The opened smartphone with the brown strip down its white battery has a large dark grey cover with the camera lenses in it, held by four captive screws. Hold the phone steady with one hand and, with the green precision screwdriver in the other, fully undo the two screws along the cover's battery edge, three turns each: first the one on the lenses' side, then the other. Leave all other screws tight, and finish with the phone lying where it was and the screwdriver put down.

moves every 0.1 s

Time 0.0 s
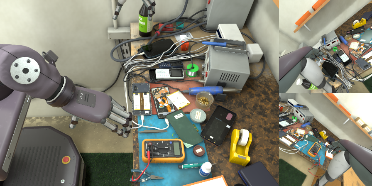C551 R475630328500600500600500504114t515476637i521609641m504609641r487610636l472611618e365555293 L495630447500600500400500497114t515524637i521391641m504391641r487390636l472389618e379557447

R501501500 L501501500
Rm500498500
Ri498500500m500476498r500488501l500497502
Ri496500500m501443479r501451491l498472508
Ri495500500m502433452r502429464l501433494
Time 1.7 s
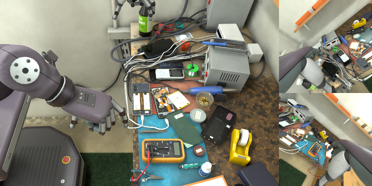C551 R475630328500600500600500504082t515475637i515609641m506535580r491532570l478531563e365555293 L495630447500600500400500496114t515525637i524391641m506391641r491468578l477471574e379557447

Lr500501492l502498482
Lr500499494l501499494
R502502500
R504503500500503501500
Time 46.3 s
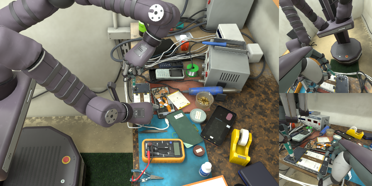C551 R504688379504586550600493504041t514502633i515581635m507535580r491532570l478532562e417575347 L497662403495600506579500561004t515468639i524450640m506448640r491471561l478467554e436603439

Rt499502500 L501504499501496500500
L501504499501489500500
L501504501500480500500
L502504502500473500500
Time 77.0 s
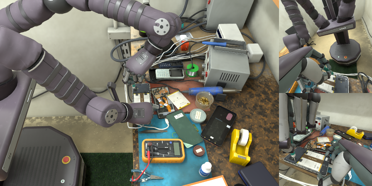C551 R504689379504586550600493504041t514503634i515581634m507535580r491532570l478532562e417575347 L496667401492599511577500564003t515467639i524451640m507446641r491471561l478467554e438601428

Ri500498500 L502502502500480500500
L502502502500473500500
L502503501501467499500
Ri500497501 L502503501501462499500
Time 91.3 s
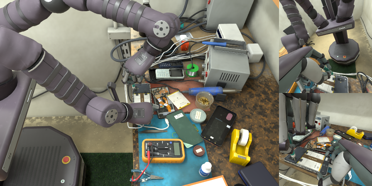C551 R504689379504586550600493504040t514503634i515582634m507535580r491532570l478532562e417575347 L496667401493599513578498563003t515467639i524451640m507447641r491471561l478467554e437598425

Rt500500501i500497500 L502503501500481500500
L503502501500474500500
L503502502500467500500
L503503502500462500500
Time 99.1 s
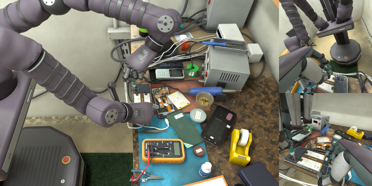C551 R504689379503587550600494504038t516505634i515582635m507535580r491532570l478532562e417575347 L497665403492599508579502562003t515467639i524451640m507447641r491471561l478467554e437599423

L502505500
L502506499
Ri500494499 L501506499
hold
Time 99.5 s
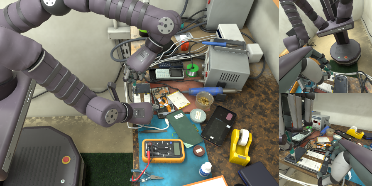C551 R504689379503587550600494504038t516505634i515582635m507535580r491532570l478532562e417575347 L497667402492599508579502562003t515467639i524451640m507447641r491471561l478467554e437600423

hold
hold
L502502500
hold
hold
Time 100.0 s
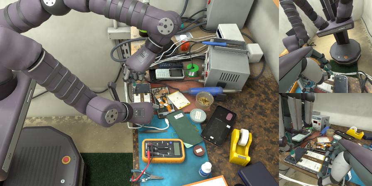C551 R504688379504586550600493504036t516506633i515580634m507535580r491532570l478532562e417575347 L497667403492599508579501562003t515467639i524451640m507447641r491471561l478467554e438600423

L501500500
Ri501496499 L501498500
hold
Rt499501501
hold
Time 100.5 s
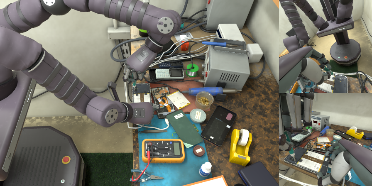C551 R504688379504586550600494504037t516506634i516580634m507535580r491532570l478532562e417575347 L497666403492599508579501561003t515467639i524451640m507447641r491471561l478467554e437599423

Rt498500501i499497500 L501502500
L501504500
hold
Rt498499501 L502504500
hold
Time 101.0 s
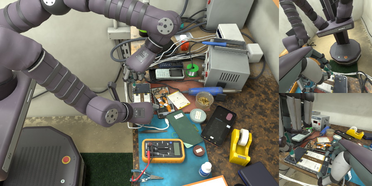C551 R504688379503586550600494504037t516506634i515580634m507535580r491532570l478532562e417575347 L497667403492599508579501561003t515467639i524451640m507447641r491471561l478467554e437599424

Rt498499500i500498499
Ri500498500
Rt498499500
hold
Ri499498500
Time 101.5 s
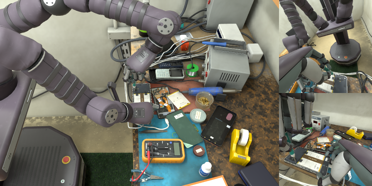C551 R504688379504586550600494504039t515504634i515581634m507535580r491532570l478532562e417575347 L497667403492599508579502561003t515467639i524451640m507447641r491471561l478467554e437600423

L501502501499499500500
Rt498500500i499499500 L502503501499493500500
L502503501500485500500
L502502501500477500500
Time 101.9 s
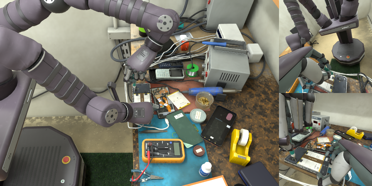C551 R504688379504586550600493504039t515503634i515581634m507535580r491532570l478532562e417575347 L497667403491599507571502570003t515467639i524451640m507447641r491471561l478467554e437598425

L501502501500471500500
Rt499501500i500499500 L501503502500464499500
L501503501500460499500
L500502502500456498500
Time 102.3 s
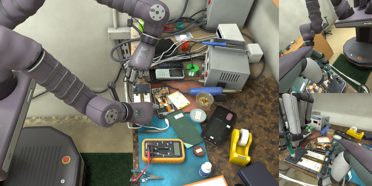C551 R504688379504586550600493504039t515504634i515581634m507535580r491532570l478532562e417575347 L497667403490599503534501594003t515467639i524451640m507447641r491471561l478467554e431590433

L500502502499453498500
L499502502499451498500
L500502502499451499500
Rt499501499 L500502501500451499500
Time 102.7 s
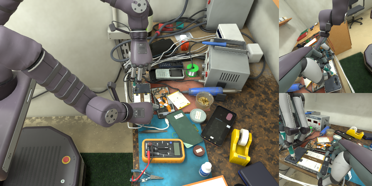C551 R504688379504586550600493504039t515504634i515581634m507535580r491532570l478532562e417575347 L497667403492600497474501597003t515467639i524451640m507447641r491471561l478467554e419577438

Ri500499500 L500503501500452499500
L499503500500457498500
Rt499501500 L499503500500462498500
L499502500500468499500
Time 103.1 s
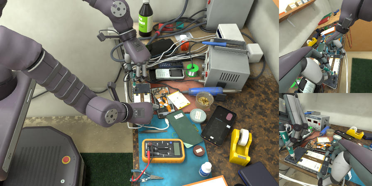C551 R504688379504586550600493504039t515504633i515581634m507535580r491532570l478532562e418575347 L496667403496600493429502570003t515467639i524451640m507447641r491471561l478467554e408567436

L499502500500472499500
L500503498501477499500
Ri499499500 L500503498501480499500
L501503498501482500500
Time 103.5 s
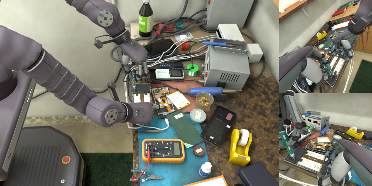C551 R504688379504586550600493504039t515504634i515581634m507535580r491532570l478532562e418575347 L496667403500600492411503546003t515467639i524451640m507447641r491471561l478467554e402562430

L501503500500483500500
L501503499501484500500
L501503499501485500500
L500503498501485500500
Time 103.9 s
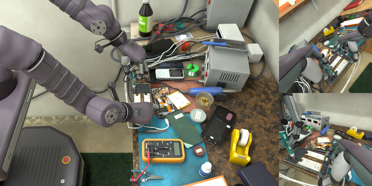C551 R504688379504586550600493504039t515504634i515581634m507535580r491532570l478532562e418575347 L496667403501600492404503527003t515467639i524451640m507447641r491471561l478467554e399560420

L501504498501485500500
L500504498501485500500
L501503498501486500500
L500503499501486500500
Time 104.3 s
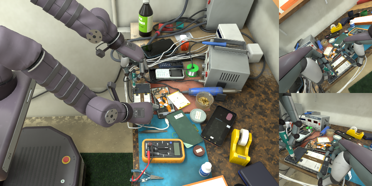C551 R504688379504586550600493504039t515504634i515581634m507535580r491532570l478532562e418575347 L496667403504600492400504508003t515467639i524451640m507447641r491471561l478467554e397560408

L501503499501485500500
Ri500499501 L500504498501485500500
Rt499500501 L501504498501484500500
L501503498501484501500
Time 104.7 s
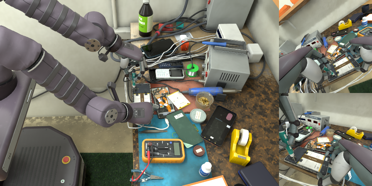C551 R504688379504586550600493504039t515504634i515581635m507535580r491532570l478532562e418575347 L496667403506600493401505487003t515467639i524451640m507447641r491471561l478467554e395562393

L501503498501483501500
Rt499501500 L500504497501482500500
L500504497501482500500
L501503497501486500500e493519464
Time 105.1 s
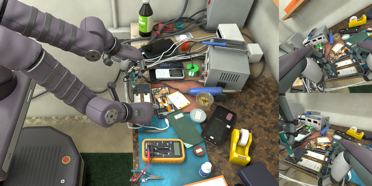C551 R504688379504586550600493504039t515504634i515581635m507535580r491532570l478532562e417575347 L496667403508600495406505466003t515467639i524451640m507447641r491471561l478467554e393569376

Ri500500499 L502503498501492501500e495508484
L501504499501495501500
Rt499502499 Le497499499
L501503499500497501500
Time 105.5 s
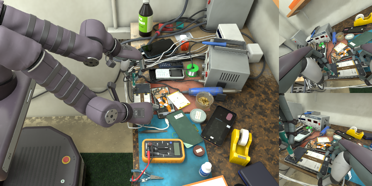C551 R504688379504586550600493504039t515504634i515582634m507535580r491532570l478532562e418575347 L496667403508600496409506459003t515467639i524451640m507447641r491471561l478467554e392572371

L501503498500498501500e496498501
Rt499501500 Le496498501
L501504497501496501500e495501496
L501504498501495501500
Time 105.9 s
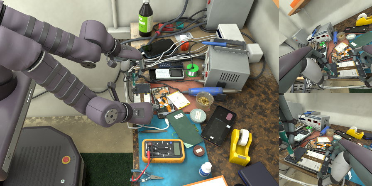C551 R504688379504586550600493504039t515504634i515582634m507535580r491532570l478532562e417575347 L496667403508600496411505455003t515467639i524451640m507447641r491471561l478467554e392571372

Ri499499501
L501503499
hold
hold
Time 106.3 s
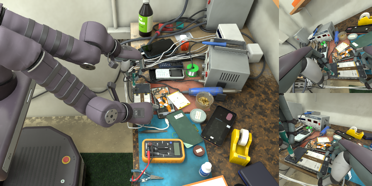C551 R504688379504586550600493504039t515504634i515582635m507535580r491532570l478532562e417575347 L496667403508600496412505453003t515467639i524451640m507447641r491471561l478467554e391572371

Ri499499500 L501499500500500500500
L501495499500503501500
L501492500499517501500
L502490502498531502500e502463570
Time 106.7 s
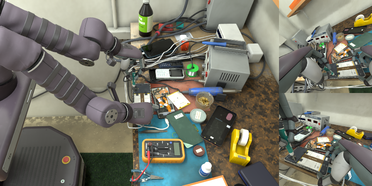C551 R504689379503586550600494504039t515504634i514582635m507535580r491532570l478532562e417575347 L496665403507600495407504463003t515467639i524451640m507446641r491471561l478467554e391569375

L502492504498537501500
L503495502499537501500
L502498501499535500500
Ri500498499 L502499501499533500500
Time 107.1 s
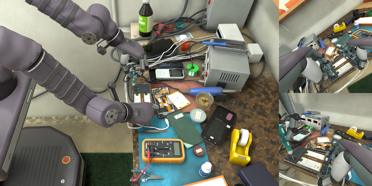C551 R504689379504586550600494504039t515504634i514582635m507535580r491532570l478532562e417575347 L496664403502600491400502507003t515467639i524451640m507446641r491471561l478467554e394559406

L502498502499532499500e508500573
Ri501498499 L503498500500532499500
L503499499500534500500
Ri501497500 L503500500499538500500e516516546
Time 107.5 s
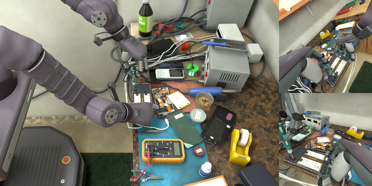C551 R504689379503587550600494504039t515504634i515582634m507535580r491532570l478532562e418575347 L496663404499600492411503546003t515467639i524451640m507446641r491471561l478467554e399561429

L504500500499546501500
L504500498499555501500
L504501498498560501500
L503501499498563501500
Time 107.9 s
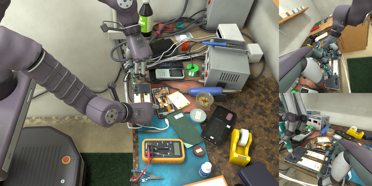C551 R504689379503587550600494504039t515504634i515582634m507535580r491532570l478532562e417575347 L497663404493600495459502591003t515467639i524451640m507446641r491471561l478467554e410570440

L502502499498563501500
L502502498499564501500
L502505498499563502500
Ri499497500 L502508497500563502500
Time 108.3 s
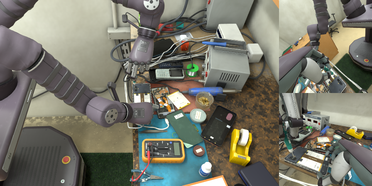C551 R504689379503587550600494504039t515504634i515582635m507535580r491532570l478532562e417575347 L497663403491600500536503593003t515467639i524451640m507446641r491471561l478467554e427587439

L502510498500556502500
L501509498500547501500
Ri500496500 L500506499500531501500
hold
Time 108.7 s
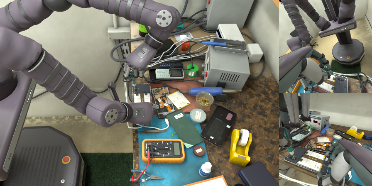C551 R504689379503587550600494504039t515504634i515582635m507535580r491532570l478532562e417575347 L497665403492600504578504563003t515467639i524451640m507446641r491471561l478467554e437599429

hold
L502502499501501501500
L502502499
hold
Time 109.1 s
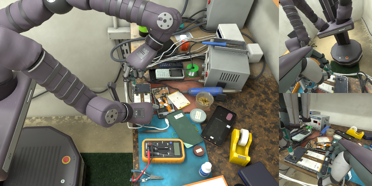C551 R504689379503587550600494504039t515504634i515581635m507535580r491532570l478532562e417575347 L497665403491599505579504561003t515467639i524451640m507446641r491471561l478467554e438601427

Ri500496499
L502504499
L502506497
L502507497
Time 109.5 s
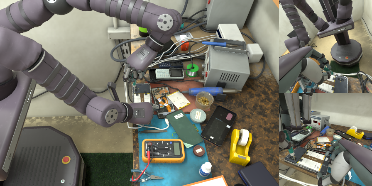C551 R504689379503587550600494504039t515504634i515581635m507535580r491532570l478532562e417575347 L497666403491599505579504561003t515467639i524451640m507446641r491471561l478467554e438601427

L502506498
L502505500
hold
hold
Ri500497499
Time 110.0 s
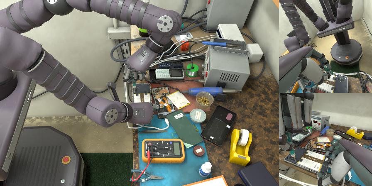C551 R504688379504586550600494504039t515504634i515581635m507535580r491532570l478532562e417575347 L497667402491599505579504561003t515467639i524451640m507446641r491471561l478467554e438602427

hold
hold
L501500499
L501498499
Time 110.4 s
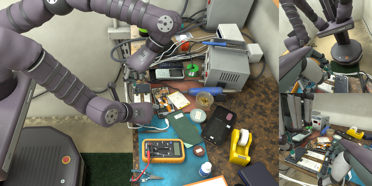C551 R504689379504586550600494504039t515504634i515581634m507535580r491532570l478532562e417575347 L497667402491599505579504561003t515467639i524451640m507446641r491471561l478467554e438602427

Ri500497500
L502499500
hold
L502502500
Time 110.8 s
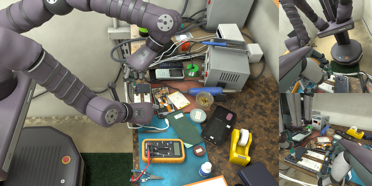C551 R504689379503587550600494504039t515504634i515582634m507535580r491532570l478532562e417575347 L497666402491599505579504561003t515467639i524451640m507446641r491471561l478467554e438602427

L501504500
Rt499502501i500496500 L501505500
hold
hold
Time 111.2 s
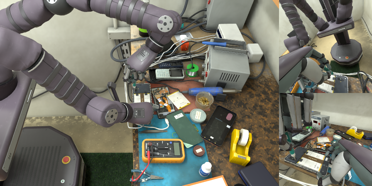C551 R504688379504586550600494504040t515504634i515581635m507535580r491532570l478532562e417575347 L497667402491599505579504561003t515467639i524451640m507446641r491471561l478467554e438602427

hold
Rt499503500 L502500500
L502498500
hold
hold
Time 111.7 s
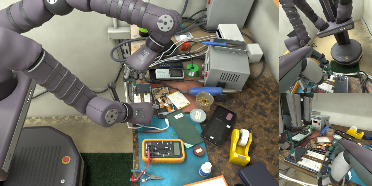C551 R504689379503587550600494504039t516504635i515582635m507535580r491532570l478532562e417575347 L497666403491599505579504561003t515467639i524451640m507446641r491471561l478467554e438602427

Rt498503499 L502501501
L502503501
Rt498503499 L502504501
L501504500
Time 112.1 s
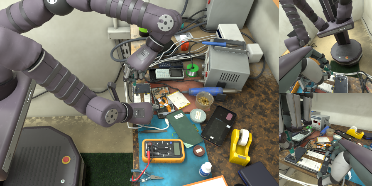C551 R504689379503587550600494504038t516505634i515582635m507535580r491532570l478532562e417575347 L497667403491599505579504561003t515467639i524451640m507446641r491471561l478467554e438602427

Ri500496499 L501503500
Rt499503499
hold
hold
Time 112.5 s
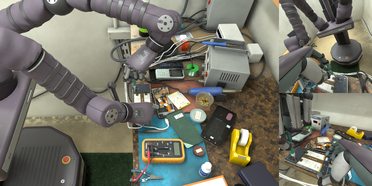C551 R504688379503586550600494504037t516506633i515581634m507535580r491532570l478532562e417575347 L497667403491599505579504561003t515467639i524451640m507446641r491471561l478467554e438602427

hold
L502500499
Rt498500501 L502499499
L501499499
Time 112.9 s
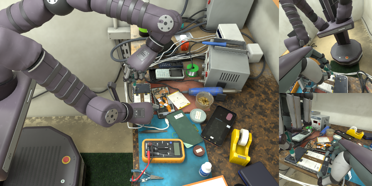C551 R504688379504586550600494504036t517507633i515581634m507535580r491532570l478532562e417575347 L497667403491599505579504561003t515467639i524451640m507446641r491471561l478467554e438602427

hold
Rt498500501 L501501500
L501503500
Rt498499500 L501504500
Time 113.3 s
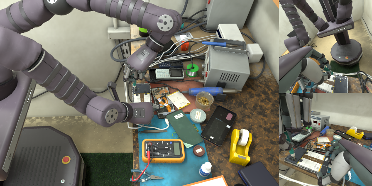C551 R504688379503586550600494504036t516506634i515581634m507535580r491532570l478532562e417575347 L497667403491599505579504561003t515467639i524451640m507446641r491471561l478467554e438602427

Rt498499500 L501504500
Rt498498500i500498500 L502503500
hold
hold
hold
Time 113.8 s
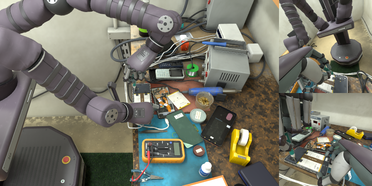C551 R504688379504586550600494504038t516505634i515581634m507535580r491532570l478532562e417575347 L497667403491599505579504561003t515467639i524451640m507446641r491471561l478467554e438602427

Rt497499501
Ri499499501
L501503500500496500500
Rt498500500 L501503500500488499500
